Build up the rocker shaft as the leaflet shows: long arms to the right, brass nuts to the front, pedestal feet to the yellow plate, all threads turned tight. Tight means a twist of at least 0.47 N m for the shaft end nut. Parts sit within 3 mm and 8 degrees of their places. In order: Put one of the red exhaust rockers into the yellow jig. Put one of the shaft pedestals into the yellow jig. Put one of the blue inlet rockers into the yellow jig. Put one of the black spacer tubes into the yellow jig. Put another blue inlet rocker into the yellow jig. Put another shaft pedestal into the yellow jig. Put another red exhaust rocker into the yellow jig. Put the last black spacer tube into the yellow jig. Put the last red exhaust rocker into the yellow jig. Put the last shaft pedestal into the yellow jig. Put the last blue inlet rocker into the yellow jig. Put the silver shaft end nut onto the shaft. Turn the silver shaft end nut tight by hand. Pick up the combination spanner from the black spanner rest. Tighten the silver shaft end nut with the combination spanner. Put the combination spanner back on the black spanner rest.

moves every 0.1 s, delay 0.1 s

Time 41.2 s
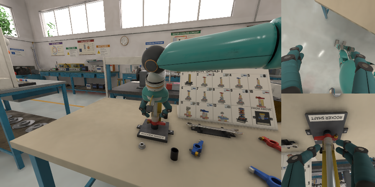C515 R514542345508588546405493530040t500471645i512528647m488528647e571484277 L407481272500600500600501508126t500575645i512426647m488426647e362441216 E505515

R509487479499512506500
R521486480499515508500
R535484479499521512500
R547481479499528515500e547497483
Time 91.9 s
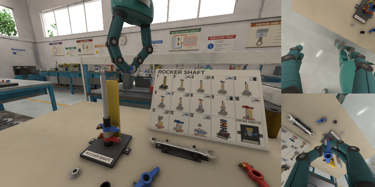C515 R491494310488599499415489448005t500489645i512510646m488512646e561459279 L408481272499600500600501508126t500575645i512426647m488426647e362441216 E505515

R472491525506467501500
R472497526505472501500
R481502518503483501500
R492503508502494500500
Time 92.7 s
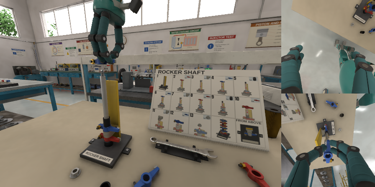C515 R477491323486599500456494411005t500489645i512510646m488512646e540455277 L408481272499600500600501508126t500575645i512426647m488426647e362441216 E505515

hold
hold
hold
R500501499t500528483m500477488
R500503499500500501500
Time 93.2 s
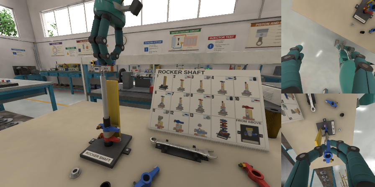C515 R477491323486599500456494411005t500489645i512510646m488512646e541455277 L407481272499600500600501508126t500575645i512426647m488426647e362441216 E505515

R500505500
R500507500500501501500
R499508499
R500509500
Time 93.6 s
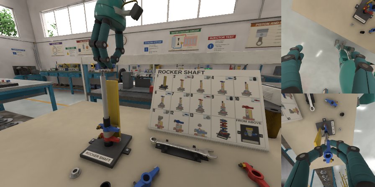C515 R477494323485599501455493411005t500489645i512510646m488512646e542458278 L407481272499600500600501508126t500575645i512426647m488426647e362441216 E505515

R500509500
R500508500
R500506500
R500505500
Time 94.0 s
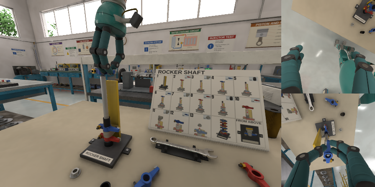C515 R477498323485599501455494411005t500489645i512510646m488512646e543460278 L407481272499600500600501508126t500575645i512426647m488426647e362441216 E505515

R500505500
R500505500
R500505500
R500507500
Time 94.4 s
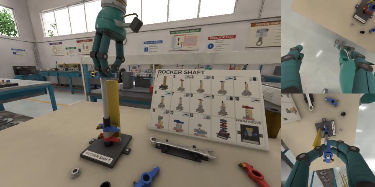C515 R477500323485599501455494411005t500489645i512510646m488512646e543461279 L407481272499600500600501508126t500575645i512426647m488426647e362441216 E505515

R500510499
R500513499
R500518500
R500524500
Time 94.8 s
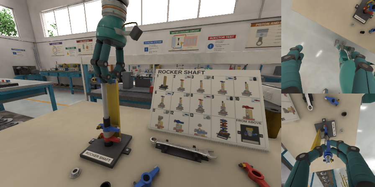C515 R477506323485599501455494411005t500489645i512510646m488512646e544465279 L407481272500600500600501508126t500575645i512426647m488426647e362441216 E505515

R500526499
R500527499
R501528500500497500500
R501528501500494500500
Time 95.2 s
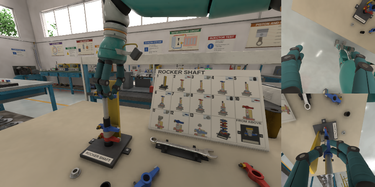C515 R477518323485599500456493410005t500489645i512510646m488512646e545472279 L408481272499600500600501508126t500575645i512426647m488426647e362441216 E505515

R501527502501492500500
R501527502501491500500
R500523502500492500500
R500516501500494500500
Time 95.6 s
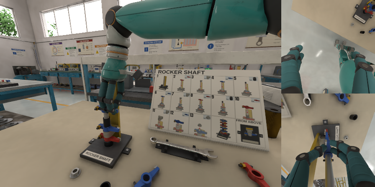C515 R478529324485599499466494406005t500489645i512510646m488512646e545477279 L408481272499600500600501508126t500575645i512426647m488426647e362441216 E505515

R500509500
R500505500
hold
R500501500
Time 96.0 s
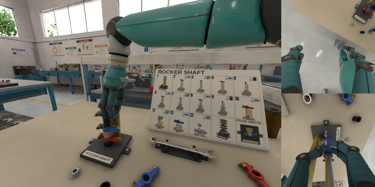C515 R478533324485599499469494405005t500489645i512510646m488512646e544480278 L407481272499600500600501508126t500575645i512426647m488426647e362441216 E505515

hold
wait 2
Rt500515493i500489495m500488495
Rt500501500i500499500m500499500
Rt500498500i500501500m500501500
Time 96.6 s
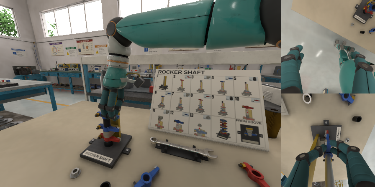C515 R478533324485599499469494405006t500488645i512511646m488513647e544480278 L407481272499600500600501508126t500575645i512426647m488426647e362441216 E505515

Rt500497500i500502500m500502500
Rt500497499i500503499m500503499
Rt500496500i500505500m500504500
Rt500495500m500503500
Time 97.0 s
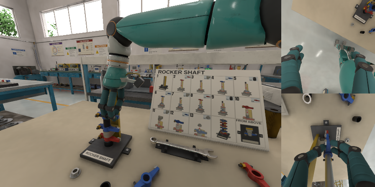C515 R478533324485599499469494405013t500485645i512514646m488516646e544480278 L408481272499600500600501508126t500575645i512426647m488426647e362441216 E505515

Rt500495501
Rt500495501
hold
hold
R501494500t500489500i500509501m500509500
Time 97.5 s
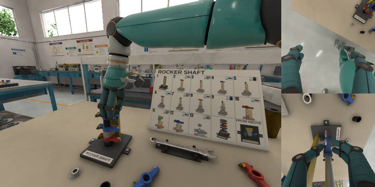C515 R478533324485599499469494405020t500480646i512517646m488518647e544480278 L408481272499600500600501508126t500575645i512426647m488426647e362441216 E505515

R502487500t500484499i500513500m500512500
R505484500t500484499i500512500m500511500
R509485498t500489499i500507500
R519484495500502499500t500499500
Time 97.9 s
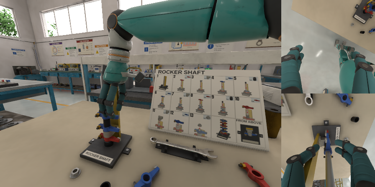C515 R479528324485599499469494405047t500464645i512528646m488528647e547477279 L407481272500600500600501508126t500575645i512426647m488426647e362441216 E505515

R530484493500504499500t500505500
R543487490500506499500
R554491487500507499500t500505500
R560495485500508499500e561502491
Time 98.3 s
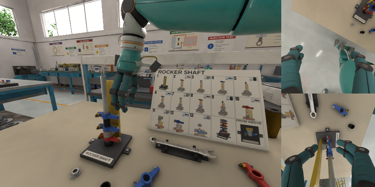C515 R495522320486599501463496407045t500467645i512530647m488530647e567477279 L407481272500600500600500508126t500575645i512426647m488426647e362441216 E505515

R561498485501510498500e560500486
R563500485501511498500
R563500485500511498500
R562500485501512498500
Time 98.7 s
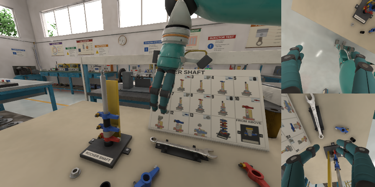C515 R518521314489599505451498413044t500469645i512530647m488530647e587478273 L407481272500600500600500508126t500575645i512426647m488426647e362441216 E505515

R562500485501513498500
R562500485501513498500
R563500485502513498500
R563500485502514498500
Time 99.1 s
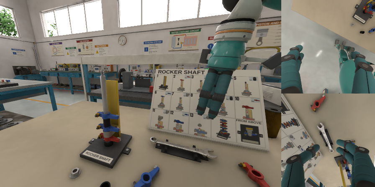C515 R545521307493599509435502424043t500469645i512530647m488530647e609477260 L407481272500600500600500508126t500575645i512426647m488426647e362441216 E505515

R563500485502514498500
R562500485503514499500e534484452
R562501485503515499500e530480450
R563500485503515499500
